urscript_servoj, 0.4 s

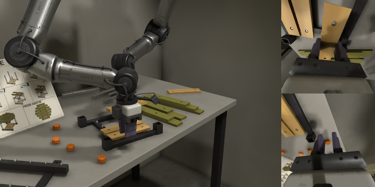R joints 12 36 -59 106 29 -81 144, 309 -176 837, 0 0 -100, 100 6 0, 24. L joints -31 2 -56 101 -30 -78 146, 54 -47 818, 12 0 -99, -99 2 -12, 41. Torso joints 536. Base. Camera 1157 -610 1317, -81 47 -35, 50 87 -1
servoj([0.2055, 0.6310, -1.0223, 1.8537, 0.4986, -1.4161, 2.5058]) # right
rq_move(190) # right
servoj([-0.5377, 0.0352, -0.9721, 1.7694, -0.5266, -1.3674, 2.5400]) # left
rq_move(144) # left
set_torso([0.536])
set_base([0.000, 0.000, 0.0000])

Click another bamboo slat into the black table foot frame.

servoj([0.2047, 0.6299, -1.0228, 1.8543, 0.4980, -1.4162, 2.5068]) # right
servoj([-0.4327, -0.1277, -0.9881, 1.5491, -0.5470, -1.3549, 2.6442]) # left
rq_move(168) # left
